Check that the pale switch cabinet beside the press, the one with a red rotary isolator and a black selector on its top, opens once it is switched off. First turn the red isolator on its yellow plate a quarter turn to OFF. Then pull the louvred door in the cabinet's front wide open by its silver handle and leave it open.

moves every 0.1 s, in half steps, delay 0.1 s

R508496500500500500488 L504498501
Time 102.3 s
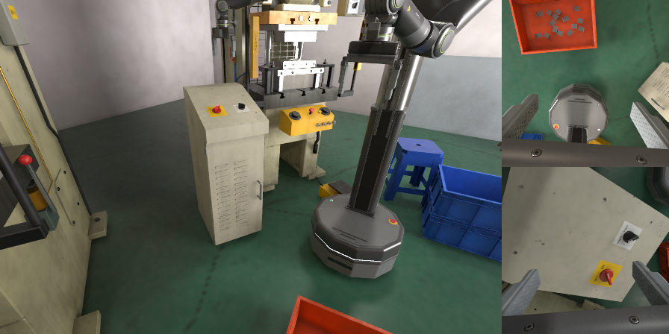C529 R464532598500600500582500443110e534456610 L575541417500600500418500557110e634508455

R505500487502496500500
R501506467504490501468
R495514444507486504500
R491518427511484504460
R488520418515484505465
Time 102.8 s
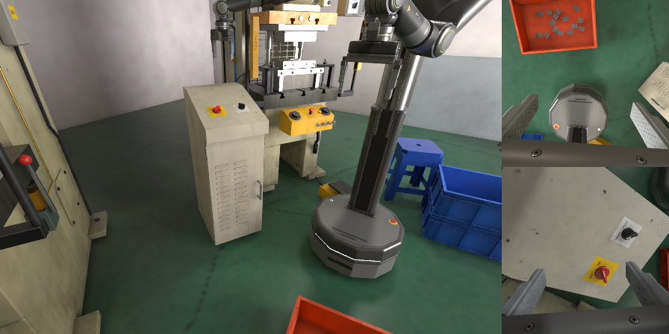C529 R462535589499600504586503450087e533462608 L575541417500600500418500557110e634508455

R489520416517484506461
R489518416517486508500
R491516416519486508489
R493514423519490508500
R495510434517492508500
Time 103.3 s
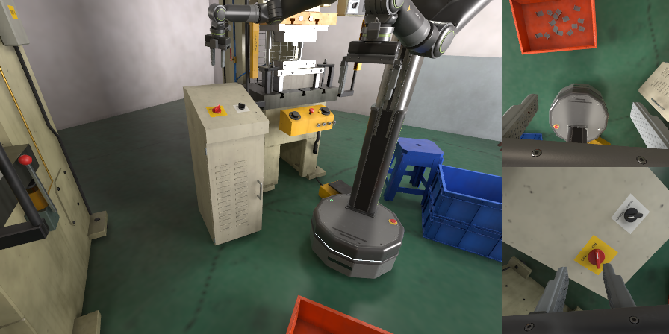C529 R458541566492598520592515464040e528483593 L575541417500600500418500557110e634508455

R498506451513494507500
R499504465509496506500
R502502480505498503500
hold
hold
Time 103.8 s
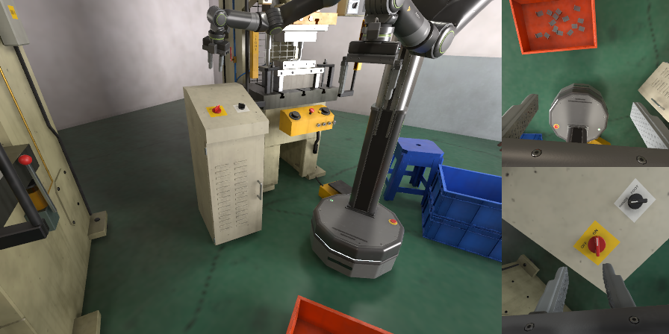C529 R457543554487595529592522469040e526493580 L575541417500600500418500557110e634508455

hold
hold
hold
R508494502
hold
hold
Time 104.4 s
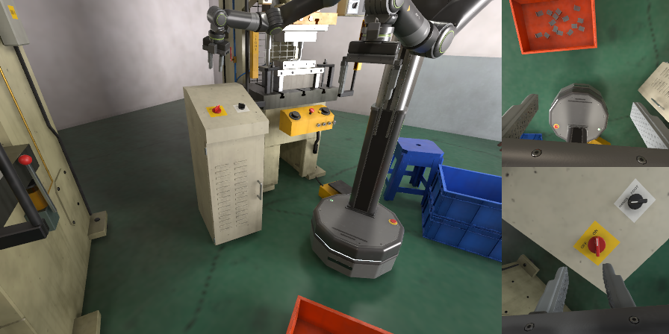C529 R457542555487595529592522469040e527493580 L575541417500600500418500557110e634508455

hold
R504500501 L504500501
R504508501e498516489 L504510501e497506495
R504522501e498530489 L504524501e497520495
R504534501e498542489 L504536503e496532497
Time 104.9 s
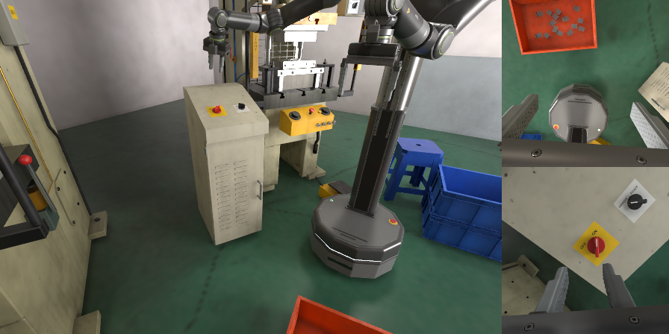C529 R458544555487595529592522469040e527494580 L575543417500600500418500557110e634509455

R504544501e500548488 L504546501e498538498
R504552501e500552488 L504552501e498540498
R504548501e500550488 L504548501e498538498
R506540501e498546489 L504542503e496536497
R506534501e498544489 L504536503e497534495
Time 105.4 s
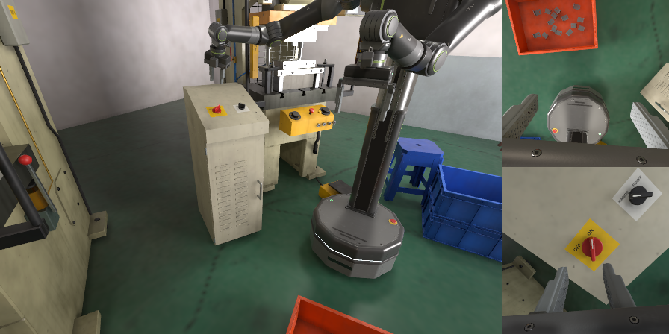C529 R458558555487595529592522469040e527506580 L575557417500600500418500557110e635521455

R504536503e498544489 L504538501e497536495
R504538503e498546489 L504540501e497536495
R504538501e498546489 L504540501e497536495
R504540501e499546487 L504540501e497536495
R504534501e498544489 L504534501e497534495
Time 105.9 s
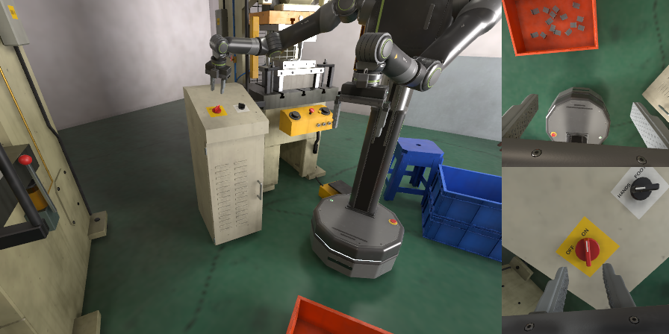C529 R458569555487595529592522469040e527517580 L575568417500600500418500557110e635532455

R504522501e496536491 L504524501e495530495
R504508501
L504500501
hold
hold
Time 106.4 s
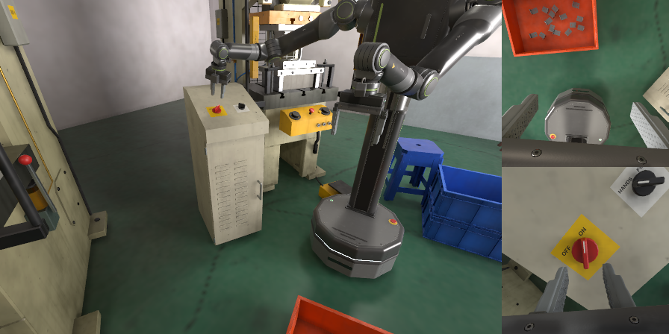C529 R458573555486595529592523469040e527524581 L575572417500600500418500557110e634539455

hold
R499518506502500500493
R496538511
R493550515
R492552517500498502500
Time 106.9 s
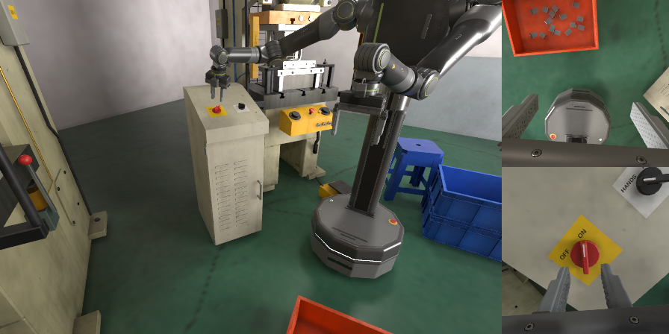C529 R456579557487595529592523469033e527526579 L575573417500600500418500557110e634539455

R497546516
R499536514
R500522510
R501514504500500500500
R504506503
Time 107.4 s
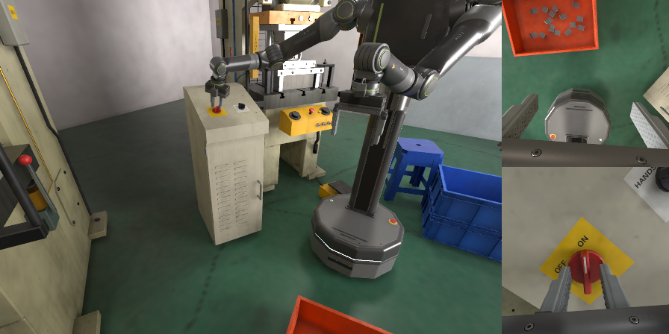C529 R455590560486595529593523470033e529530576 L575572417500600500418500557110e634539455

hold
R504496503500500500467
hold
R504498501
hold
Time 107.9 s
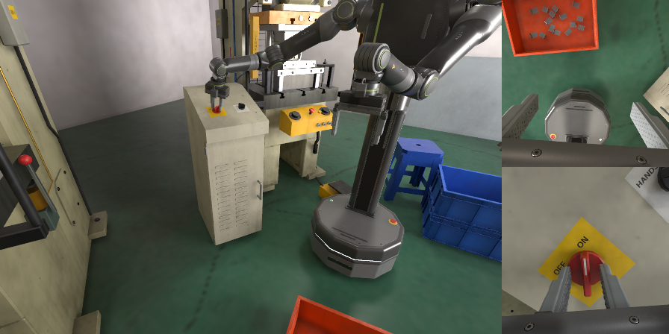C529 R455591560486595529593523470033e529530576 L575573417500600500418500557110e634539455

hold
hold
hold
hold
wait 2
R502496500504474493500
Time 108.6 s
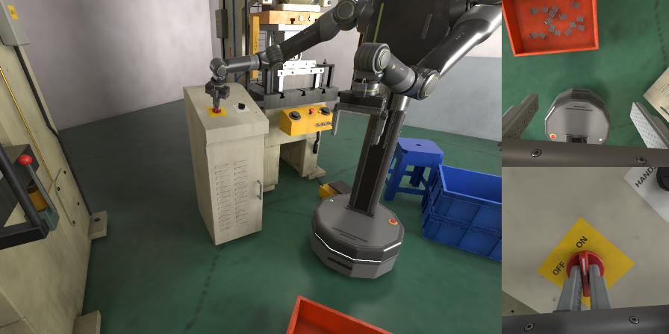C529 R455591560486595529593523470009e529530576 L575573417500600500418500557110e634539455

R502496500508446483500
R502496500511422476500
R502496500514408472500
R502496500514402470500
R502496502515400468500
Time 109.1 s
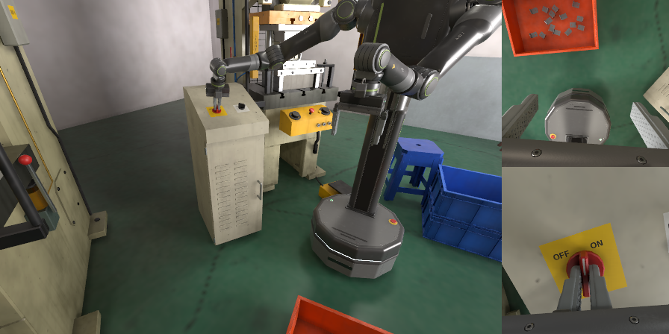C529 R455591560486595529595504531009e529530576 L575573417500600500418500557110e634539455

R502496502515398468500
R502496500514402470500
R502496500514414474500
R500496500511428478500
R500496500507456487500
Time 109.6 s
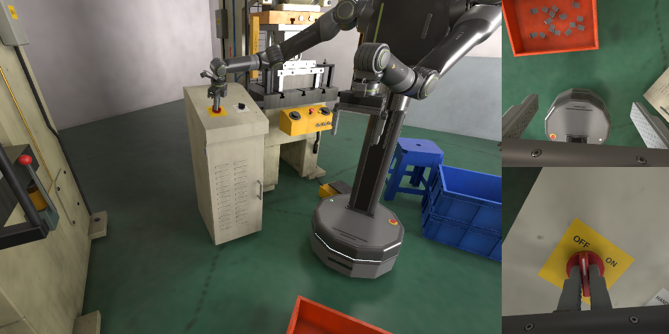C529 R455591560486595529537477590009e529530576 L575572417500600500418500557110e634539455

R502496500503482495500
hold
hold
R504498501500500500500
hold
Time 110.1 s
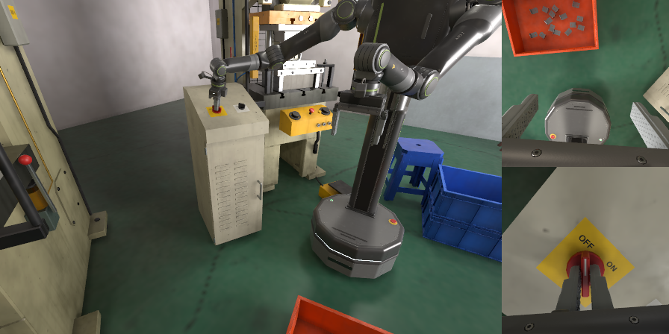C529 R455591560486595529527475593011e529530576 L575573417500600500418500557110e634539455

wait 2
R502496500502496500520
R502494500
hold
R504490499
R505480495
R508470493
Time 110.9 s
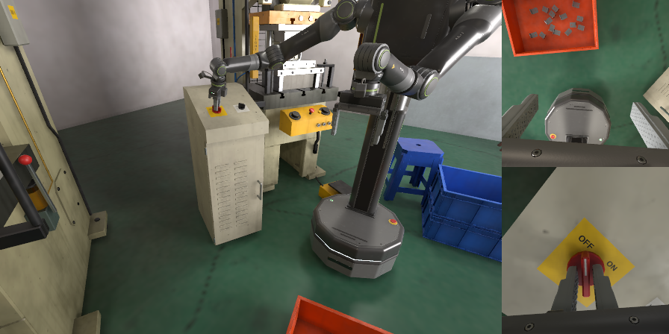C529 R455591560486595529530476592017e529530576 L575573417500600500418500557110e634539455

R510458490
R513452488503496505500
R519460490510490520500
R528474492517484538500
R544480493516478550500
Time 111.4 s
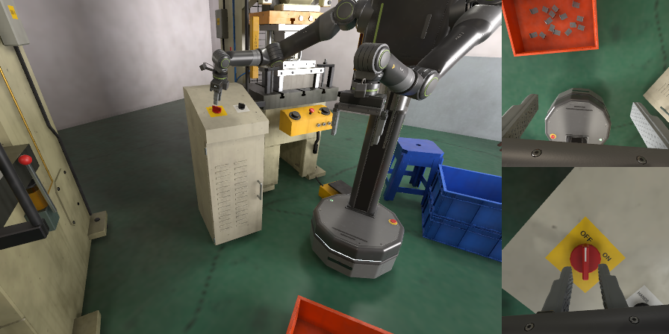C529 R457581557478592533527474593030e530529582 L575573417500600500418500557110e634539455

R559480490511474555503
R573480491502472558500
R585480493496470556500
R593476495493468552500
R597474496488468547500
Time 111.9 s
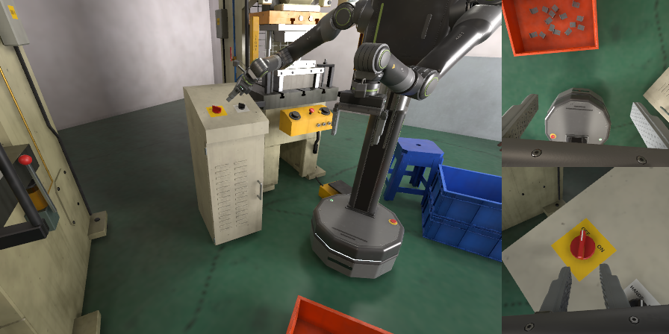C529 R474576555429565527517478596033e547534605 L575573417500600500418500557110e634539455

R600470498485470544500
R600466502484472539500
R599464504485474534500
R601462507485476532500
R601460507486476528500
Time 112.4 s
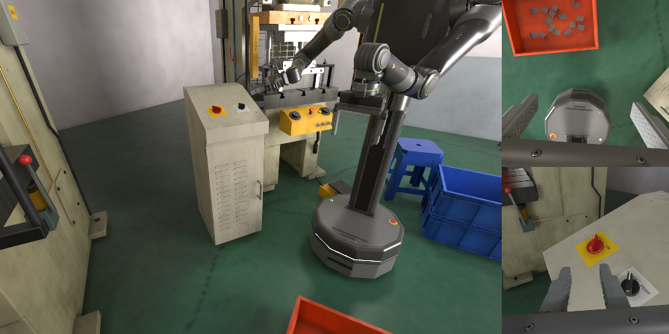C529 R501567555406534497495494600033e576537624 L575573417500600500418500557110e634539455

R598460508489478524500
R587464506494482521500
R574470505496486518500
R556478504500488512500
R540484502500492508500
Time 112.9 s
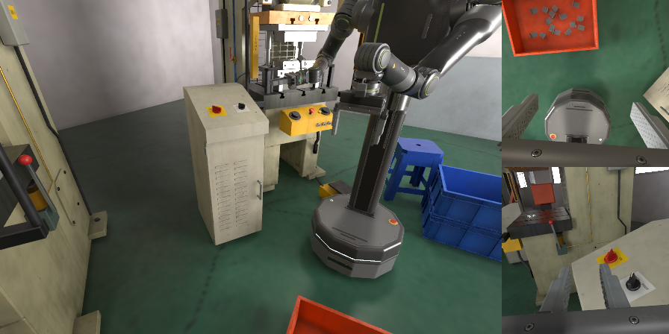C529 R523558556403514479478501598033e611533632 L575572417500600500418500557110e634539455

R520490500
R508496502500498502500
hold
hold
hold
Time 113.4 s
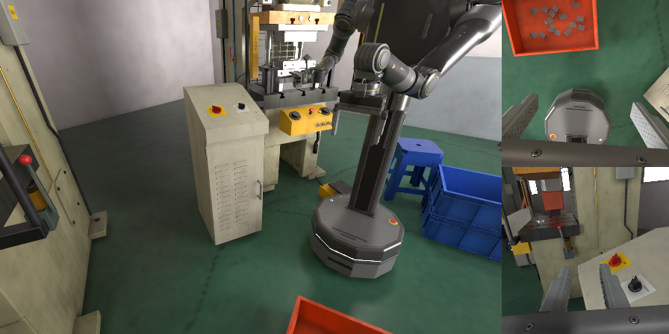C529 R530555557404509473473500596033e618531633 L575573417500600500418500557110e634538455

hold
R502498498
hold
R502500500
hold
hold
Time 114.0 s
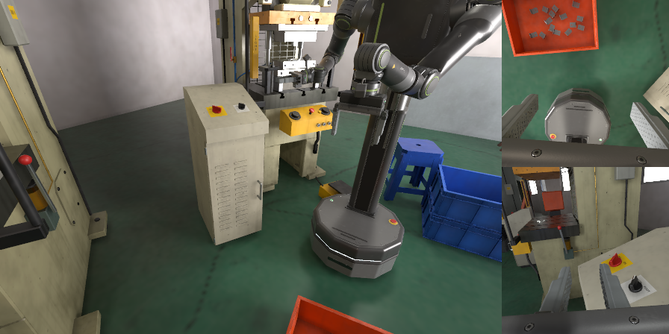C529 R530555556404509473473499596033e618531632 L575573417500600500418500557110e634539455

hold
R502500500 L504500501
R502506500e496510499 L502506500e498506500
R504512501e496518499 L502514500e498514498
R504520501e496524499 L502520500e498522498
R504528501e496530499 L504526501e500528500
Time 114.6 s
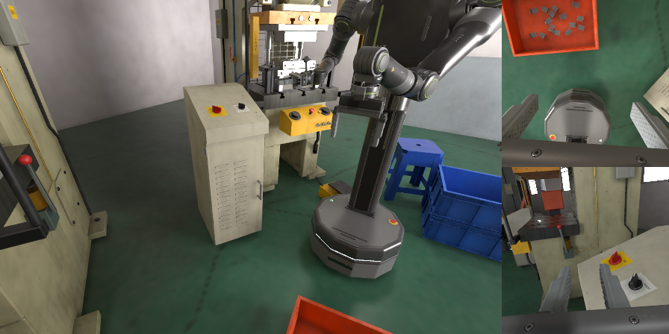C529 R530558556404509474473499596033e618533632 L575575417500600500418500557110e634540455

R502536500e496538499 L504536501e500536500
R502542500e498544498 L504542501e500540500
R504548501e503548495 L502548500e500542500
R504548501e503548496 L502548500e500542500
R502544500e498546498 L504546501e500542500
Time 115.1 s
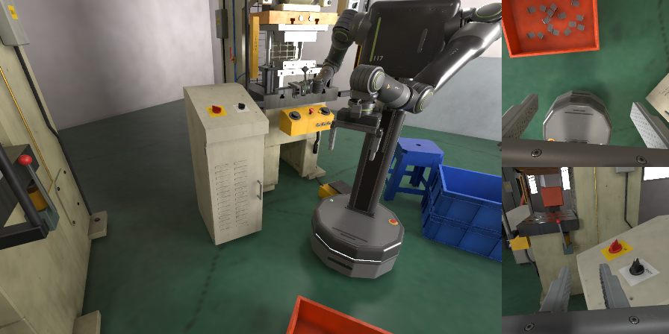C529 R530570556404509474473499596033e619544632 L575587417500600500418500557110e634550455

R502540500e496542499 L504540501e500540500
R504538501e498542500 L502538500e498538500
R504538501e498542500 L502538500e498538500
R502538500e496540501 L502536500e498538500
R502538500e496540501 L504538501e500538500
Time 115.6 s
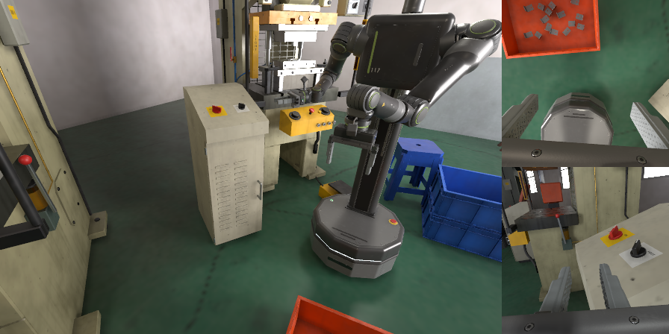C529 R530581556404509474473499596033e619556631 L575599417500600500418500557110e634562455

R502538500e496540499 L502538500e500538500
R504536501e496540499 L502538500e498538500
R504536501e496540501 L502536500e498538498
R502538500e496542501 L504538501e500540500
R502538500e496542499 L504538501e500540500
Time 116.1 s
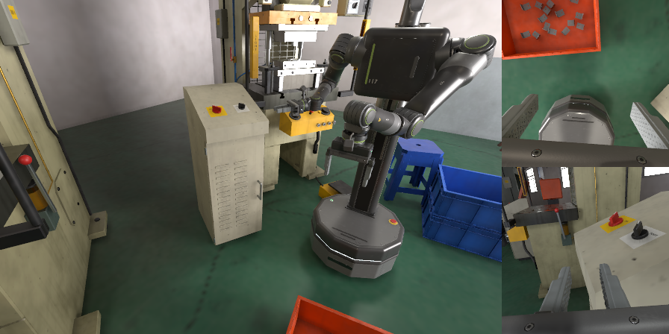C529 R530592556404509473473499596033e619566632 L575609417500600500418500557110e634573455

R502538500e496540499 L502538500e498538500
R504540501e498542500 L502540500e498538500
R504540501e498542500 L502538500e498540498
R502540500e496542499 L504540501e500542500
R502538500e496540501 L502538500e500538500
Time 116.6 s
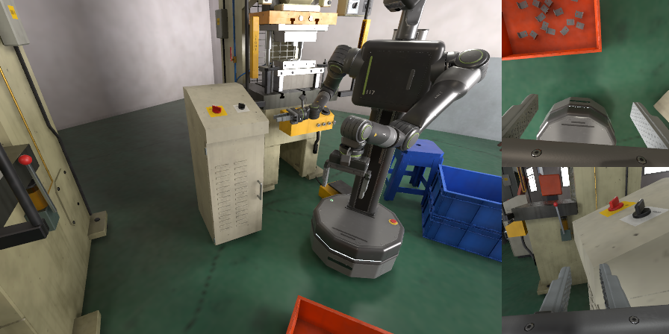C529 R530603556404509473473499596033e619578631 L575621417500600500418500557110e634584455

R502538500e498540500 L502538500e500538500
R504536501e498540500 L502536500e498538500
R502540500e498542500 L502540500e500540500
R502540500e498542500 L502540500e500540500
R502538500e498540500 L502538500e500540500
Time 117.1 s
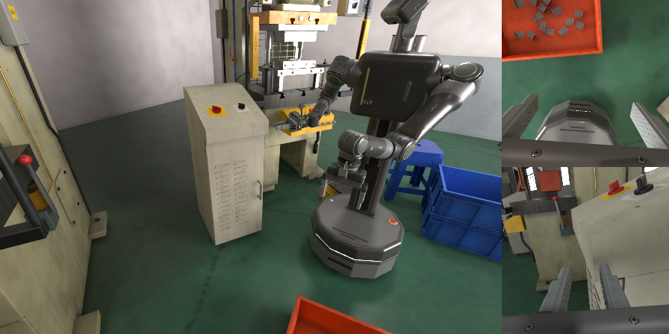C529 R530615556404509474473499596033e619589631 L575632417500600500418500557110e634595455

R504538501e498540500 L502538500e500540500
R502538500e496542501 L502538500e500540500
R502538500e496542501 L504538501e500540500
R502538500e498542500 L502538500e500540500
R502540500e498542500 L502540500e500540500
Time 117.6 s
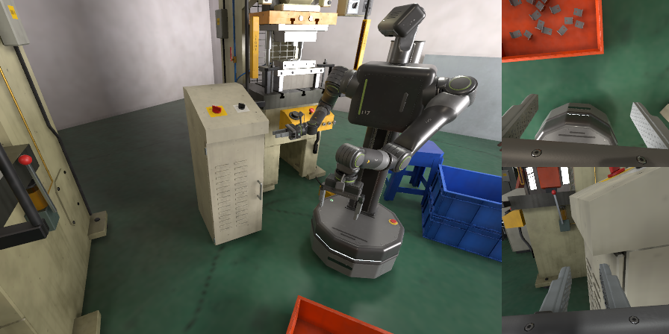C529 R530626556404509473473499596033e619600632 L575643417500600500418500557110e634607455

R502536500e496540501 L502536500e498538498
R502528500e491534504 L502528500e498536498
R502520500e491528506 L502520500e498530498
R502514500e495518503 L502514500e498518498
hold
